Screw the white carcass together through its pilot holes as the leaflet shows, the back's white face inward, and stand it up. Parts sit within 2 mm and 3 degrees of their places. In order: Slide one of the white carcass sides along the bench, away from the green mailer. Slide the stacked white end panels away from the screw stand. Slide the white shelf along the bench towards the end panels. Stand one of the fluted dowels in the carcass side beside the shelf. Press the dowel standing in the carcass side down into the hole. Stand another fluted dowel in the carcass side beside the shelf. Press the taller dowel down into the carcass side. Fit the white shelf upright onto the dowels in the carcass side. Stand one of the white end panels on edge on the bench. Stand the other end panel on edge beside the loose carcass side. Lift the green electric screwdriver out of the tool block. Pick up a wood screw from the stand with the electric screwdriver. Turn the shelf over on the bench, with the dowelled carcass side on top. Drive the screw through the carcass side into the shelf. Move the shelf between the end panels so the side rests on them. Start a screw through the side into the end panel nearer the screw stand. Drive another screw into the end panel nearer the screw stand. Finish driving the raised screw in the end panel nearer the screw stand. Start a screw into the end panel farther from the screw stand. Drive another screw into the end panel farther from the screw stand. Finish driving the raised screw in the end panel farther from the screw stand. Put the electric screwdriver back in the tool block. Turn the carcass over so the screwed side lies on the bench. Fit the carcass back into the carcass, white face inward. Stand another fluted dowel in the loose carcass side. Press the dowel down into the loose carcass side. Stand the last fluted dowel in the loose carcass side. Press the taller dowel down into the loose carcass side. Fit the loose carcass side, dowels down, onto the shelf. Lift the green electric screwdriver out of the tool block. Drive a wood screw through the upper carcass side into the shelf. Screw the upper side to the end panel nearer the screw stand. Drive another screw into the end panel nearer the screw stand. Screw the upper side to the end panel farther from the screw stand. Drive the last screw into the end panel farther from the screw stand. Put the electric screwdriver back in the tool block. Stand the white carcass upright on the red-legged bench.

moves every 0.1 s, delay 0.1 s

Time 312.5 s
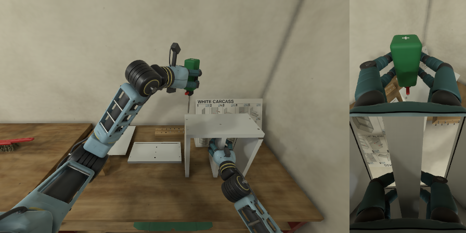C533 R553609365501501600400499501010t518487629i519514630m481515631r481489630e580618239 L518535374564518575576503435034t520522629i519472631m481473630r481523630e436583315 E518533

hold
R500497498501500503500 Li499558453m499557453r499447456
R500498499502499504500
R500500499502499505500
R500500499502499505500
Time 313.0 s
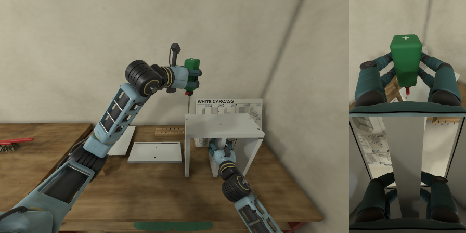C533 R553609365501501600400498501010t518487629i519514630m481515631r481489630e580618239 L518535374564518575576503435034t520522629i519472631m481473630r481523630e436583315 E518533

R499501498
R500501498
hold
R500499498501500503500
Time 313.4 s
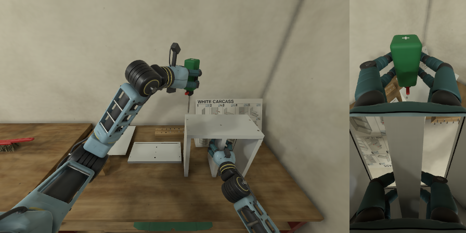C533 R553610365500500600400496500010t518487629i519514630m481515631r481489630e579619238 L518535374564518575576503435034t520522629i519472631m481473630r481523630e436583315 E518533

R500497497501500504500
hold
Rm500449446r500547452
hold
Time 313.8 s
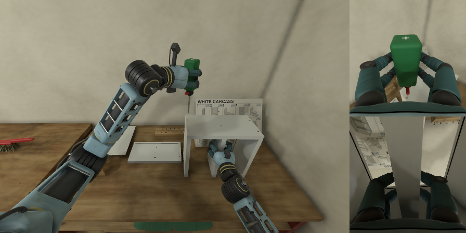C533 R553611365500499600400495500010t518487629i519514630m481515631r481489630e578619238 L518535374564518575576503435034t520522629i519472631m481473630r481523630e436583315 E518533

hold
R500496498501500503500
R500498498500500501500t500525486i500463475m500461473r500535476
Rt500505498i500493497m500492497r500507497
Rt500498500i500502500m500502500r500498500
Rt500496500i500504500m500504500r500496500
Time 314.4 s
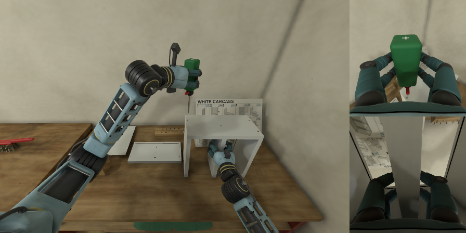C533 R553611366500500600400495500012t518486630i519514630m481516631r481488630e578619238 L518535374564518575576503435034t520522629i519472631m481473630r481523630e436583315 E518533

Rt500492500i500508500m500507500r500490500
Rt500488501i500512500m500510500r500486500
Rt500491501i500509500m500508500r500489501
R500501499m500504500
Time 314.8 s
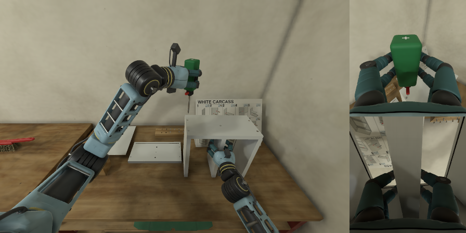C533 R553610366500499600400494500027t518478630i519522631m481523631r481480630e578619239 L518535374564518575576503435034t520522629i519472631m481473630r481523630e437583316 E518533

hold
Li499558452m499557452r499447456
Li499558452m499557452r499447456
Li499558453m499557453r499447457
Li499558453m499557453r499447457
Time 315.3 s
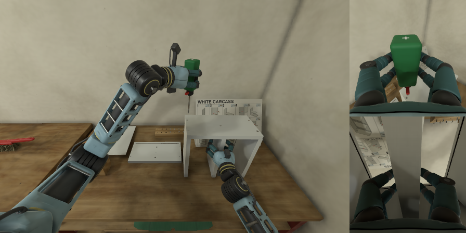C533 R553611366500499600400494500038t518473631i519527631m481527631r481474631e578619239 L518535375564518575576503435034t520522629i519472631m481473630r481523630e437583316 E518533

Li499558452m499557452r499447456
Li499558452m499557452r499447456
Li499558452m499557452r499447456
Li499558453m499557453r499447457
Li499558453m499557453r499447457
Li499558452m499557452r499447456
R500499494 L496502503i499558452m499557452r499447456
R500499488 L491506509i499558452m499557452r499447456e496506497
R500499480 L483513519i499558453m499557453r499447457
R500499472 L477520528i499558453m499557453r499447457
R500499465 L472530538500499500500i499558452m499557452r499447456
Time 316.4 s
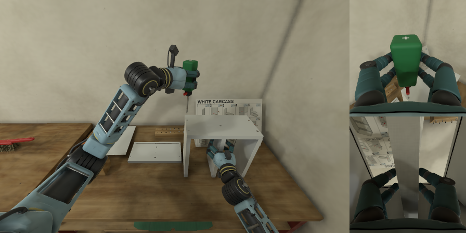C533 R553611363500500600400494500038t518473631i519527631m481527631r481474631e579620236 L516537377564518575576503435034t520522629i519472631m481473630r481523630e435584315 E518533

R500500460 L470538544i499558452m499557452r499447456
R501500459501500500500 L472547548i499558452m499557452r499447456
R501499460 L474552550500498500500i499558453m499557453r499447457
R501499464 L478557551i499558453m499557453r499447457
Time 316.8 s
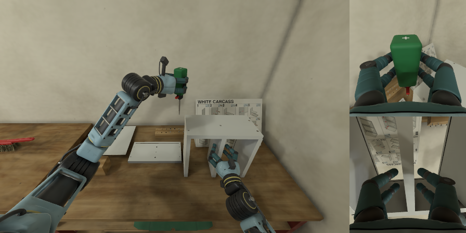C533 R553611352500500600400494500038t518473631i519527631m481527631r481474631e582622227 L508548390564518575576503435034t520522629i519472631m481473630r481523630e429588312 E518533

R501499469 L481561551i499558452m499557452r499447456
R501500476 L483563549i499558452m499557452r499447456e507509497
R500499482 L485563548500498500500i499558452m499557452r499447456
R500499488 L487561545i499558453m499557453r499447457
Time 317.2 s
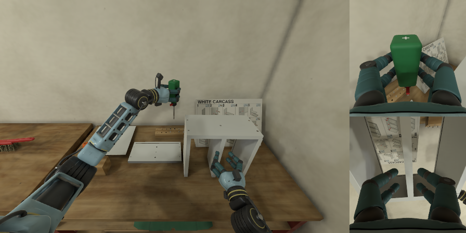C533 R553611342500499600400494500038t518473631i519527631m481527631r481474631e583622218 L502566407563518576577503436034t520522629i519472631m481473630r481523630e428591309 E518533

L488558542i499558452m499557452r499447456
L490551536i499558452m499557452r499447456
L492544529i499558452m499557452r498447456
L494534520501499500500i499558452m499557452r498447456
